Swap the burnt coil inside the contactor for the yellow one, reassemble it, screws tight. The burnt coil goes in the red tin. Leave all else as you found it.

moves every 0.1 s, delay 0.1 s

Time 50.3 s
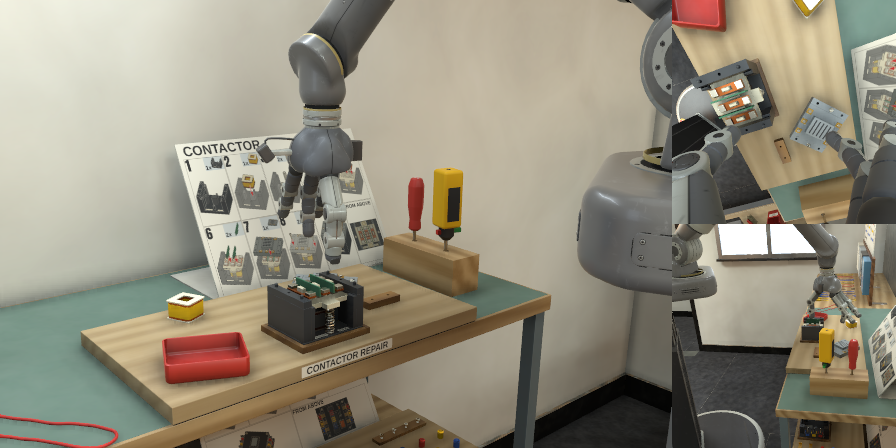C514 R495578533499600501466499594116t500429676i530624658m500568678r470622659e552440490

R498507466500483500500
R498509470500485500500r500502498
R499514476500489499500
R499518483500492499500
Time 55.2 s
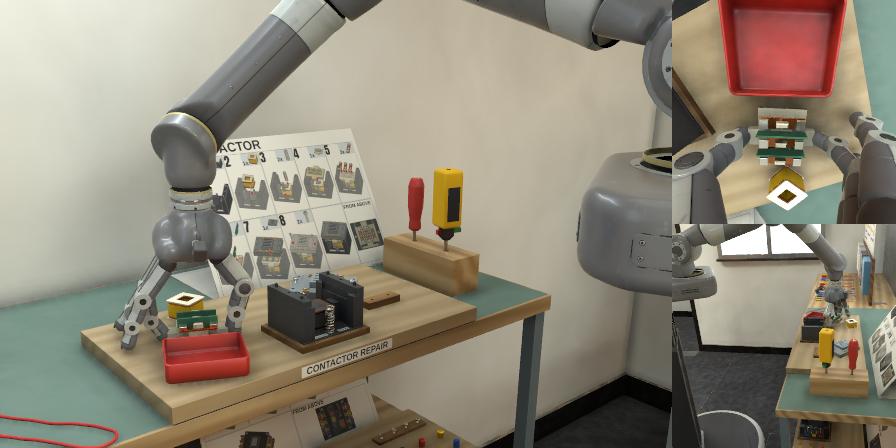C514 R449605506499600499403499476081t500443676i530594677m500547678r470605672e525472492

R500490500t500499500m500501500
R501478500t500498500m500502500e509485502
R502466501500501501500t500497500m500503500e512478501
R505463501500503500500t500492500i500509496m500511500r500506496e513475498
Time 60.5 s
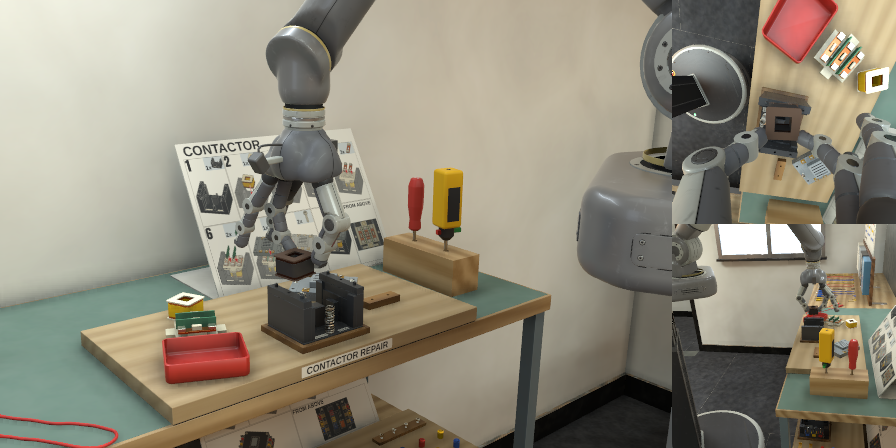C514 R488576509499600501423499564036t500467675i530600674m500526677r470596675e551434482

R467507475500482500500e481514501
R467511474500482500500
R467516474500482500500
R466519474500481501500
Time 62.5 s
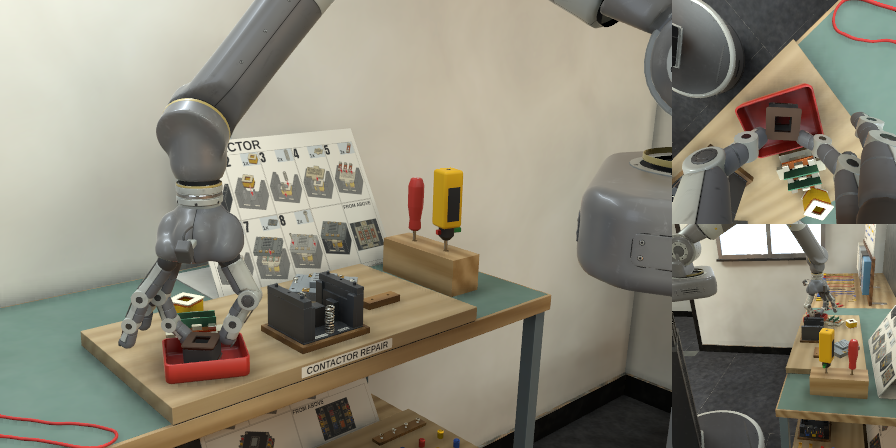C514 R457598485500600500400500509036t500467675i530596676m500526677r470595676e525457481

R500502500
hold
hold
hold
R500500500t500515496m500475491
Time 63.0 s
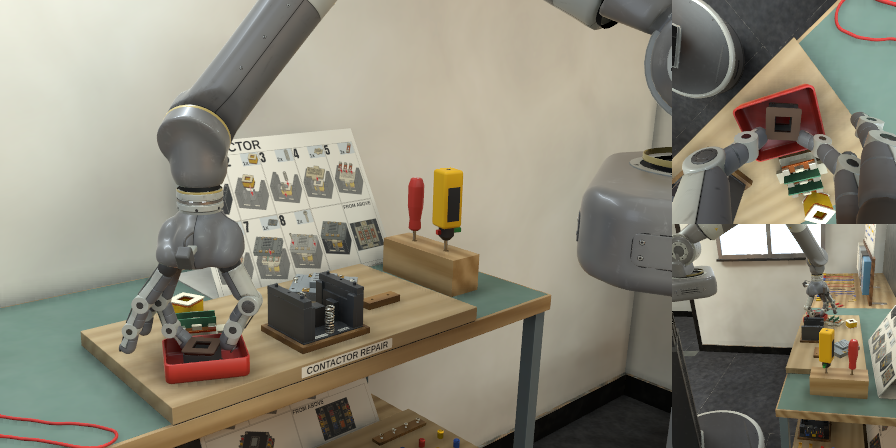C514 R457600485500600500400500509036t500467675i530596676m500526677r470595676e524458481

R500499500t500501500m500499500
R500491500t500498500m500501500
R499483503t500498500m500502500
R497481513500503500500t500497500m500502500
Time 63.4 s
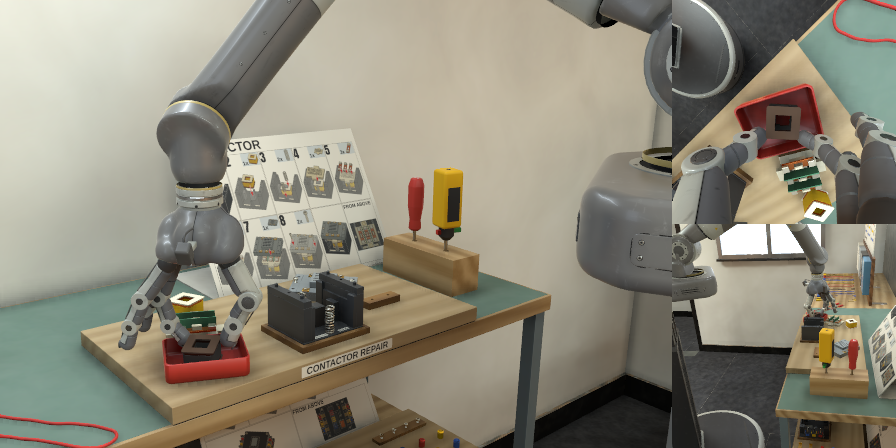C514 R457597485499600500400499509041t500465675i530596676m500529678r470595676e525457481

R494485525500506500500t500493500i500508496m500509500r500508496
R489491539500508500500t500495500i500517490r500516491
R486495548500510500500t500497500i500520487r500517490e501518517
R486499551500512500500i500516489m500503500r500516490e499523518
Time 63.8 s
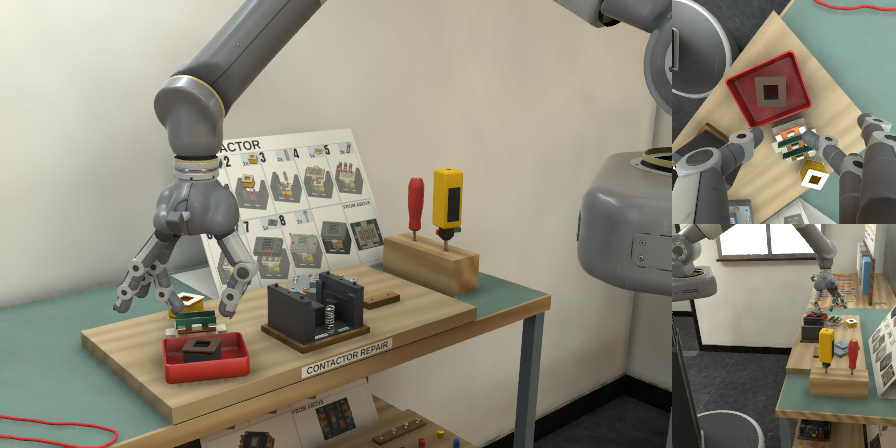C514 R453591499499600500402499519053t500460675i530606670m500536678r470606671e527457484

R486502551500512500500t500500501i500513491m500502500r500512491
R485505550500511500500i500508494r500510492
R486507548500511500500i500506495r500508494
R489507540501509500500
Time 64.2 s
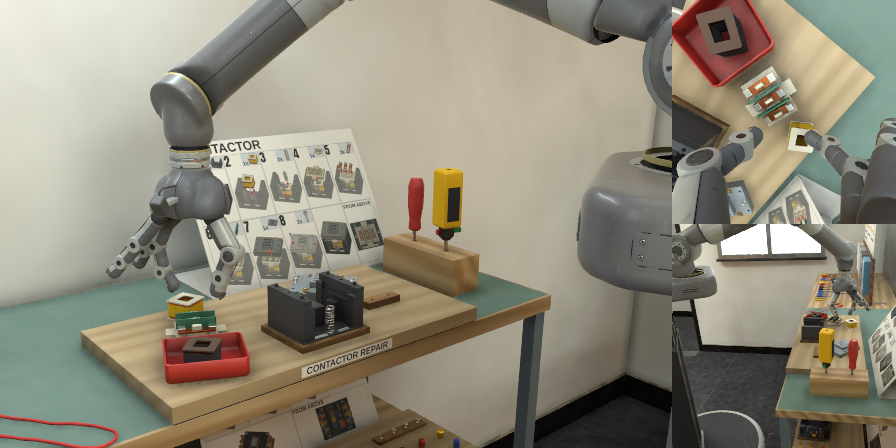C514 R447592521500600500407500537055t500459676i530622659m500538678r470621660e526469491

R492506529501506501500
R496503514501503501500i500505496
hold
hold
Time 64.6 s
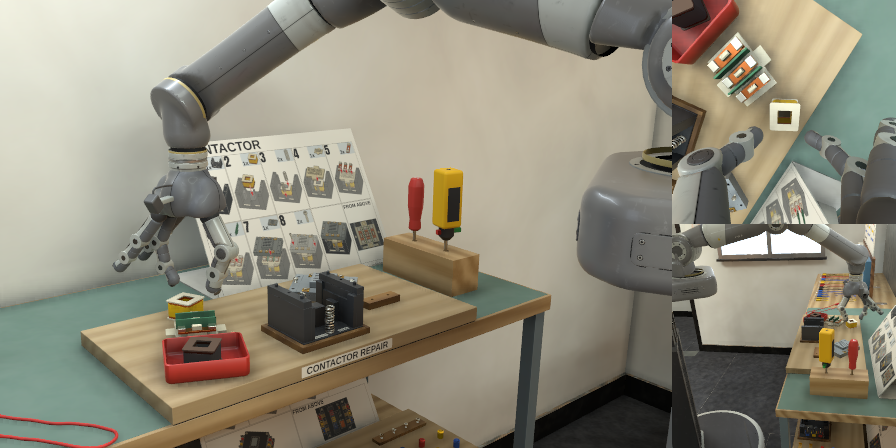C514 R444595532500600500410500544056t500460676i530623659m500539678r470625657e523480493

Ri500501499
R499500500t500497500m500503500
R499504501500499500500
R499509501m500502500
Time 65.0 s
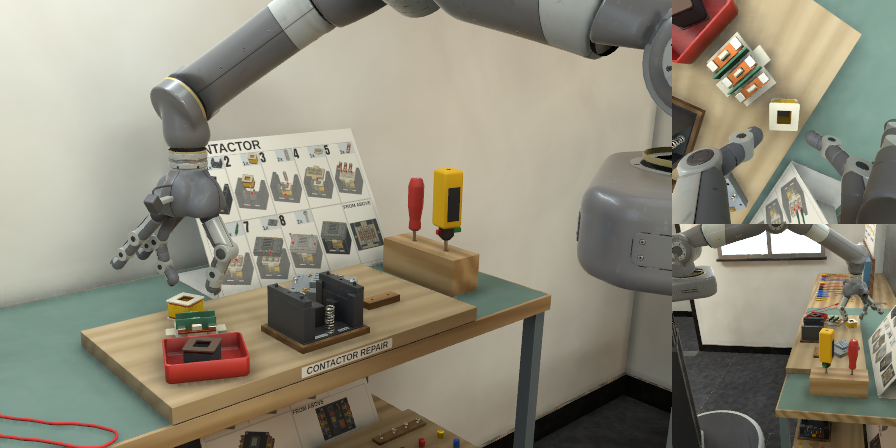C514 R444595532500600500410500544058t500459676i530625657m500540678r470625657e523480493

R499512500500499500500
R500512499
R500509499
R500506500
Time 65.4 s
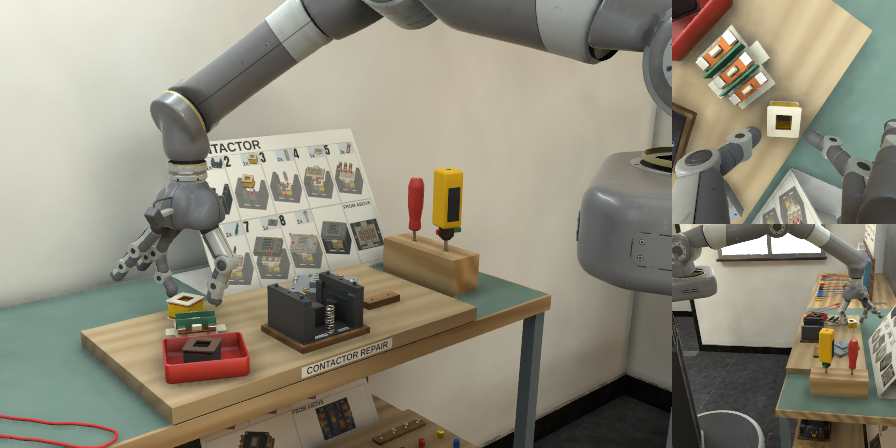C514 R444600532500600500410500543060t500457676i530625657m500541678r470625657e522483493

hold
hold
hold
Rt500509500m500492500
Rt500512500m500488500
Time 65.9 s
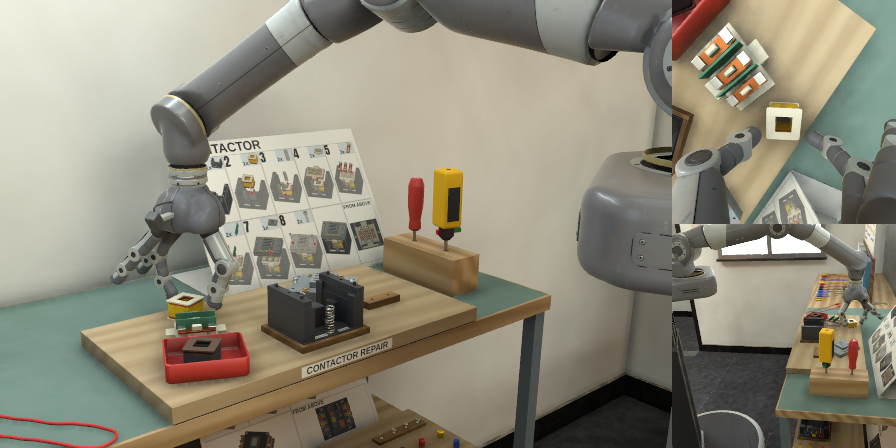C514 R444601532500600500410500543060t500457676i530625657m500541678r470625657e522484493

Rt500512500m500488500
Rt500504499m500495499
Rt500512497i500496503m500483495r500497502
Rt500523492i500493506m500467487r500494505
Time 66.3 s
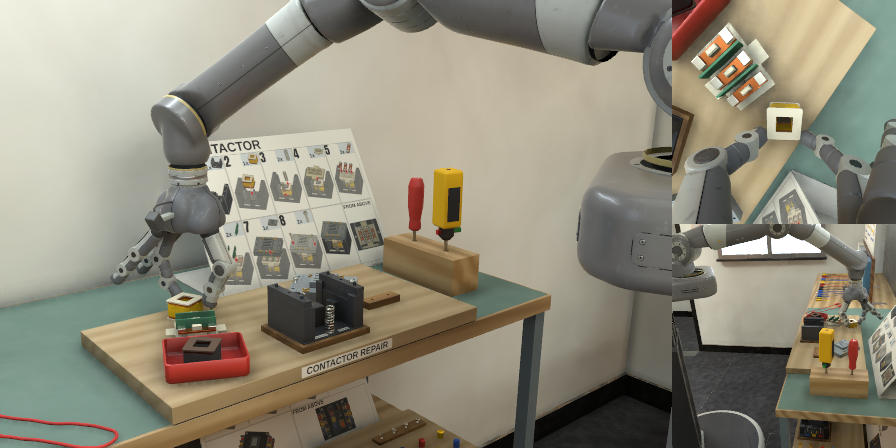C514 R444601532500600500410500543041t500466676i530625657m500530678r470624657e522484493

Rt500530488i500493506m500457479r500493506
Ri500492506r500492506
R500497500t500531488i500492506m500456479r500492506
R500493500i500492506r500492506
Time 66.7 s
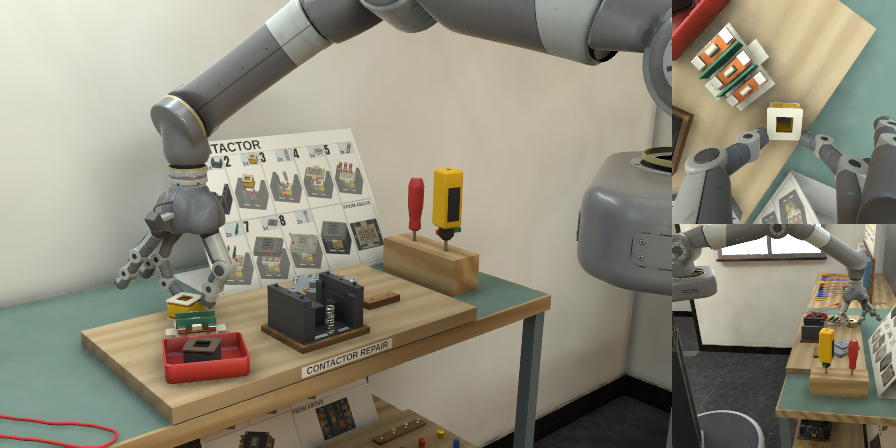C514 R444601532500600500410500543036t500469675i530616664m500528677r470616664e522484493

R501487500i500492505r500492505
R502481500i500492505r500492505
R505476499500502500500i500492505r500492505
R511473497500503500500i500492505r500492505
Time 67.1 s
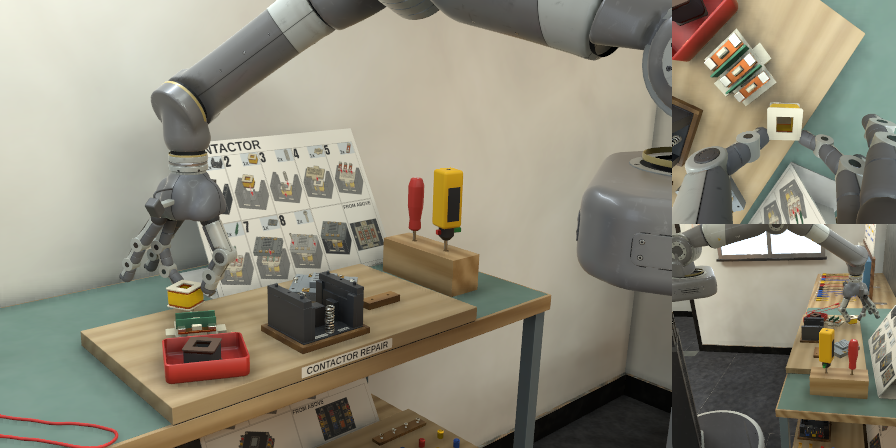C514 R444595532500600500410499543036t500469675i530606671m500528677r470606671e523480493

R518472495500504500500
R524474493499506500500e520465502
R532479491499507500500e524463501
R540483490500509499500e527461498
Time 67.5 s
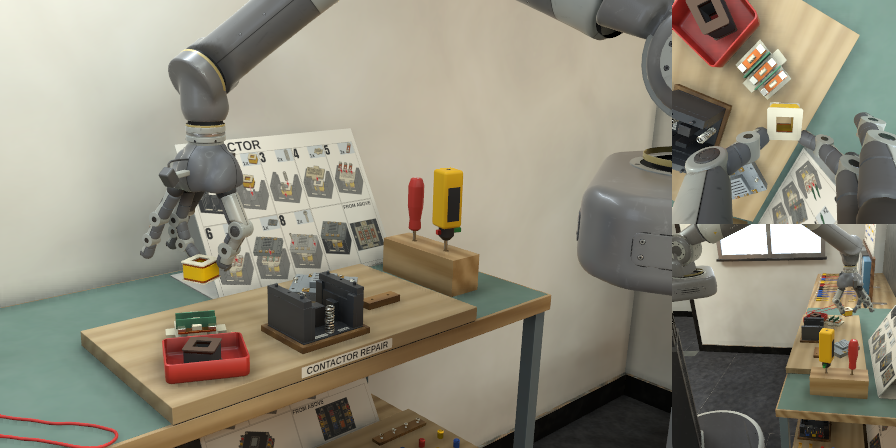C514 R453583529499600501413499550036t500469675i530599675m500528677r470599675e530466493

R546485487499511499500e528461495
R549487486499512500500e529462493
R550490487499512499500
R551493486499512499500
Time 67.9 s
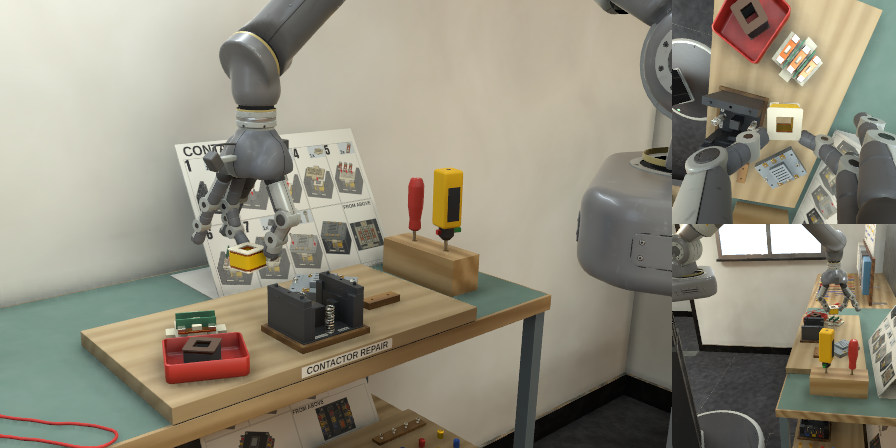C514 R474577523499600501423498564036t500469675i530599675m500528677r470599675e542447490

R548498487499511499500
R543502488499510499500
R532509491499508499500
R519517495
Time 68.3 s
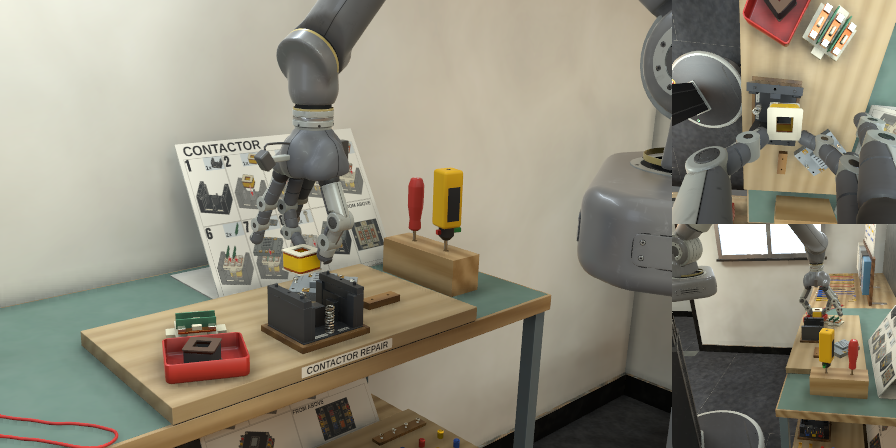C514 R494577517499600501435499576036t500469675i530599675m500528677r470599675e553436486

R509523498500502499500
R502525500
R500519500
R500508500
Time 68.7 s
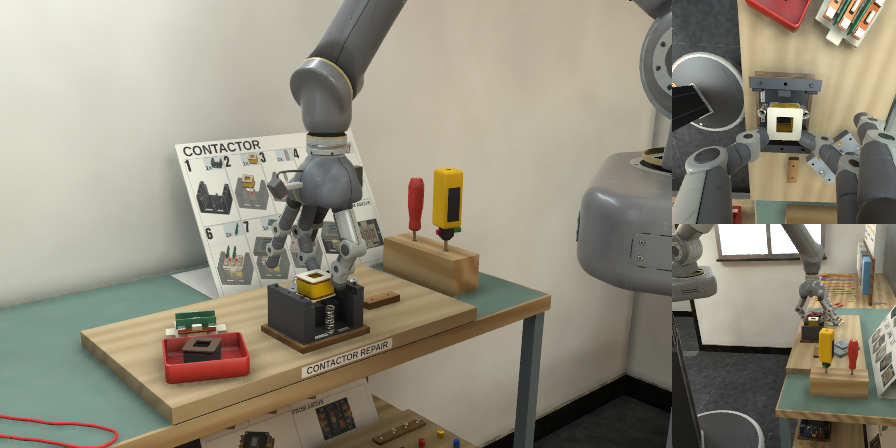C514 R498587517500600500437500578036t500469675i530599675m500528677r470599675e551439488

hold
hold
hold
R500502499499500502500
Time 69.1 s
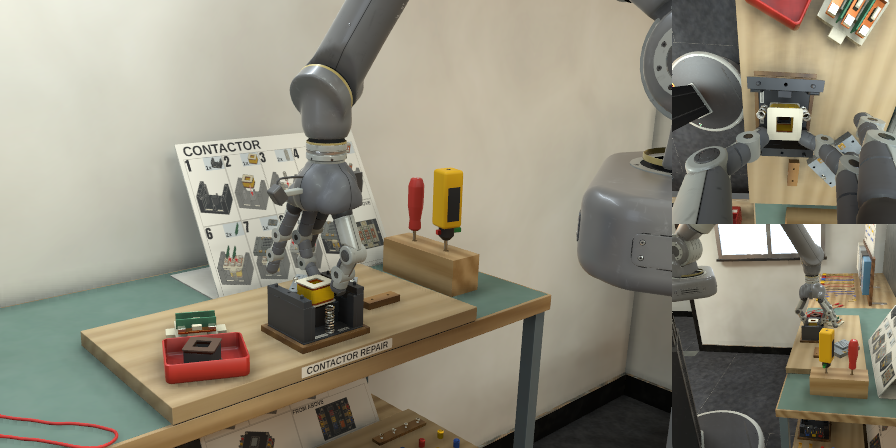C514 R498588517500600501437500578036t500469675i530599675m500528677r470599675e549440488

R501504499498501503500
R502507500499501502500
R501509500
R500513499
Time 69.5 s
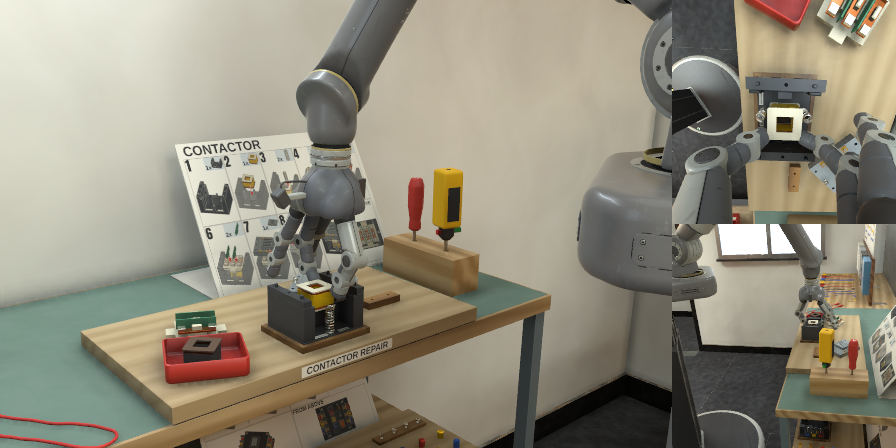C514 R498591516497600499438499578036t500469675i530599675m500528677r470599675e551441490

R500515499
R500513500
R500509500
R500505500
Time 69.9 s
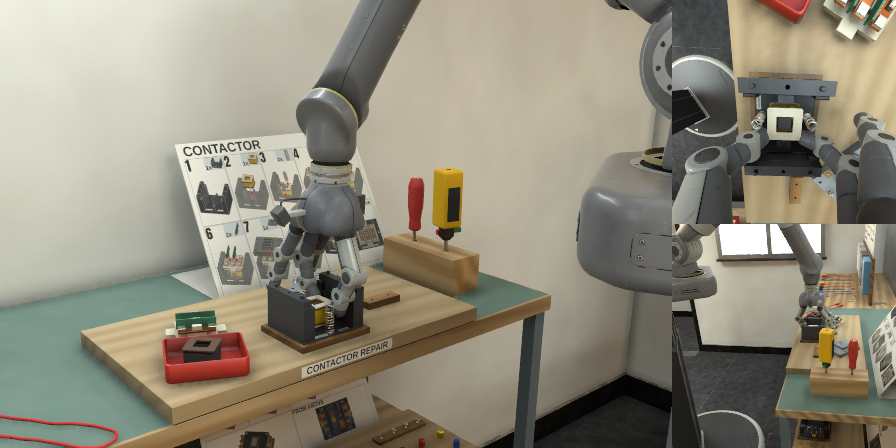C514 R498597516498600499438499578036t500469675i530599675m500529677r470599675e548445492

hold
hold
hold
R500500500t500516495m500476492
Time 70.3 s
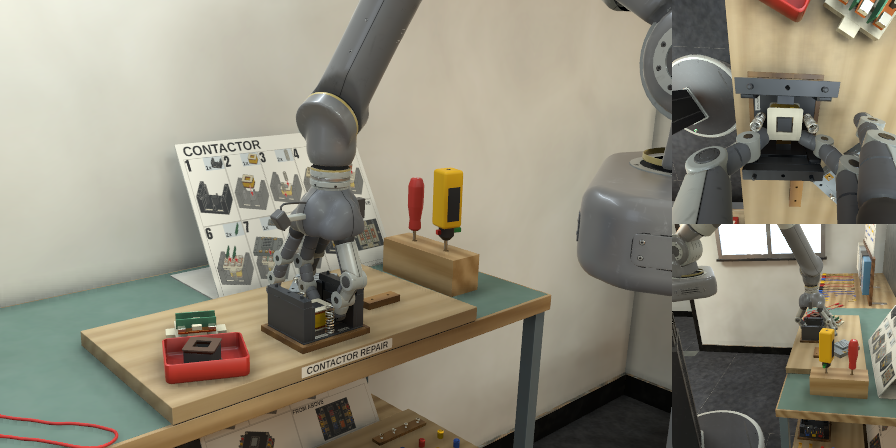C514 R498598516497600499438499578036t500469675i530599675m500529677r470599675e547446492

R500499500t500501500m500499500
R500490500t500498500m500501500e508494501
R500480500t500497500m500502500e513488498
R500470500t500496500m500502500e514482491
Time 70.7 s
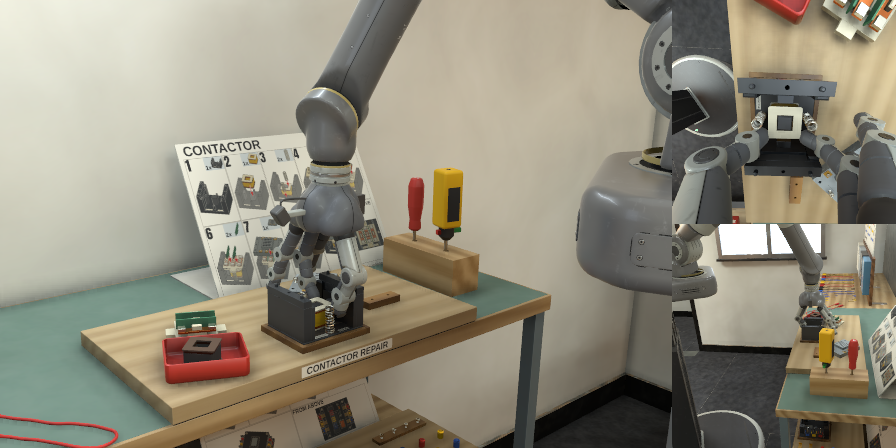C514 R498595516497600499438499578040t500467675i530599675m500531678r470599675e548445493

R500466499500499500500t500491500i500510494m500509500r500510494
R492472497500495500500t500483500i500517489m500518500r500514491
R483482496499489500500t500476500i500518488m500524500r500515491
R470489494500480499500t500474500i500513490m500525500r500514490
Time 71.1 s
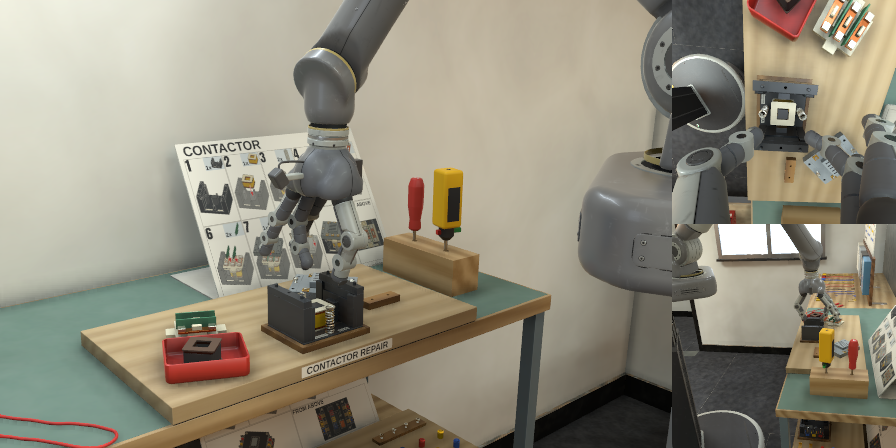C514 R495582516497600500433498574062t500457676i530610668m500542678r470609669e554437488

R459493492501472499500t500481500i500510492r500512490
R453496490500468500500i500507494r500509492
R452499490500468500500i500505496
R452502491501468500500
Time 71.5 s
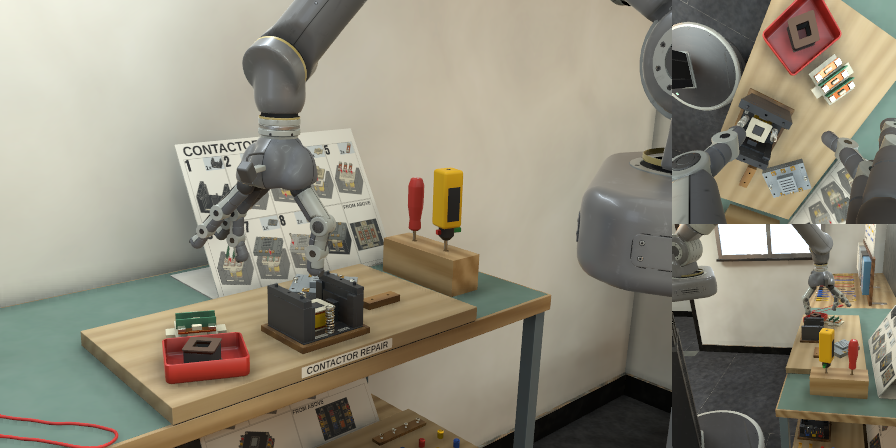C514 R477579512498600499408499539104t500435676i530623659m500563678r470622659e548442489

R454505490501468500500i500501499
R459509490501472501500r500501499
R466512493501477501500
R473516495501482501500
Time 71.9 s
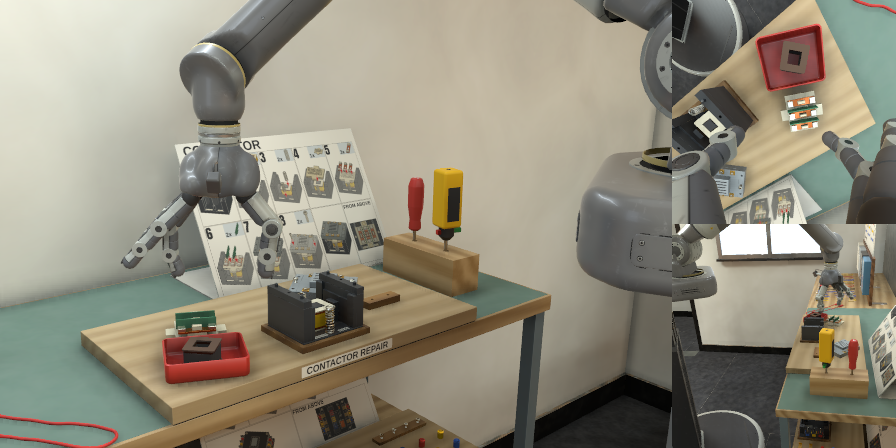C514 R458582508499600499400499494105t500435676i530624657m500563678r470624657e537453491

R480520496501487501500
R488522497500492501500
R494520499500496501500
R498511500
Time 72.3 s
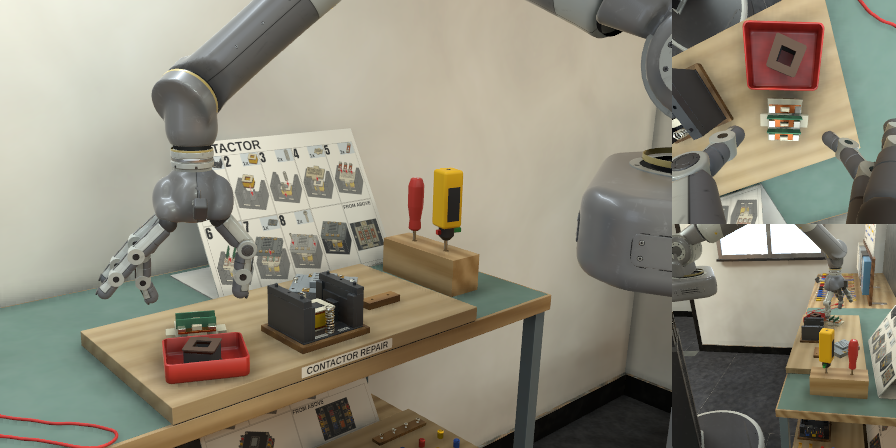C514 R450591507499600499403499476105t500434676i530624657m500563678r470625657e530463491

hold
R500499500
hold
R500502500
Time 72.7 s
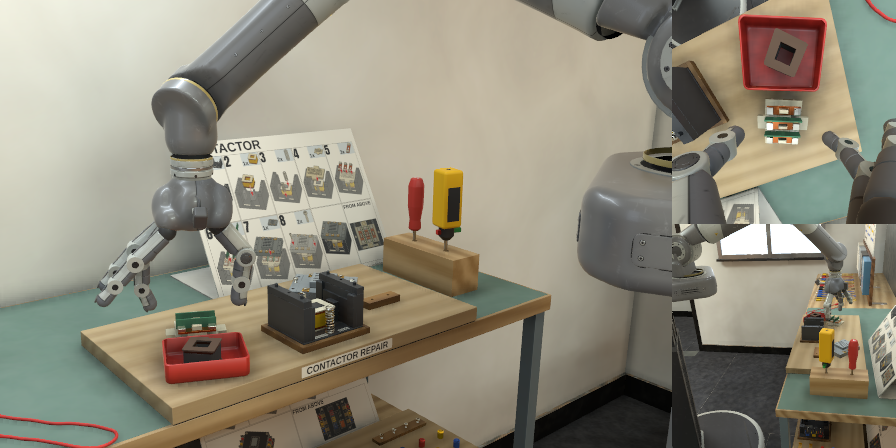C514 R450593507498600499403498476105t500434676i530624657m500563678r470625657e529465492

R500508499501500500500
R499515499e495511502
R499521499e495515504
R500522500500499500500
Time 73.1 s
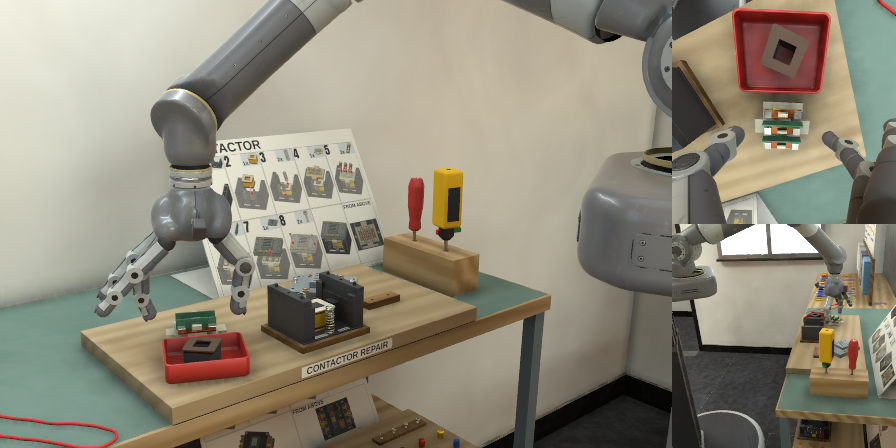C514 R449598506499600500403498476106t500434676i530624657m500563678r470625657e528468492

R500517500
R501512500
R501506500
hold
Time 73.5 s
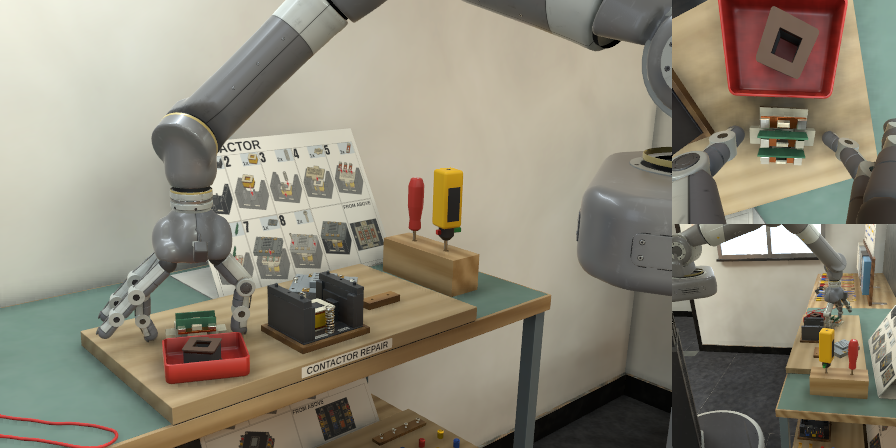C514 R449605506499600500403499475106t500434676i530624657m500563678r470625657e526473493

hold
Rt500509500m500491500
R500501500t500513500m500487500
Rm500487500
Rm500489500
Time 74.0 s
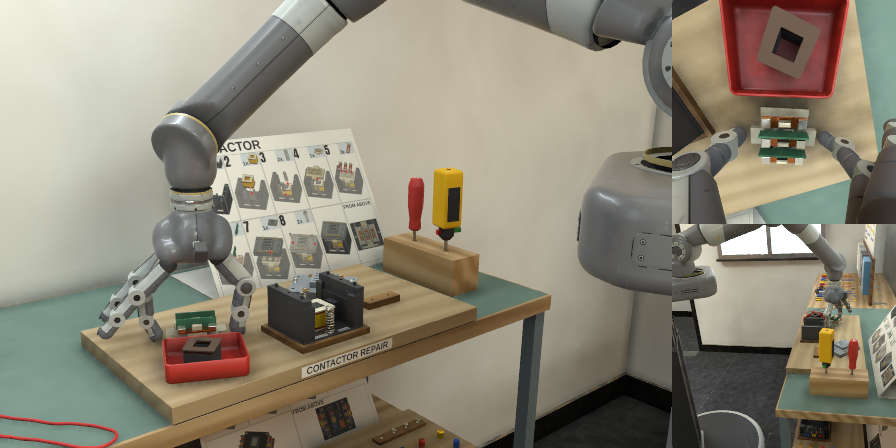C514 R450605506499600500403499475092t500439675i530624657m500554678r470625657e526473493

Rt500507500m500499500
Rt500507500m500501500
Ri500497502m500482498r500498503
Rt500519499i500493506m500463493r500495504
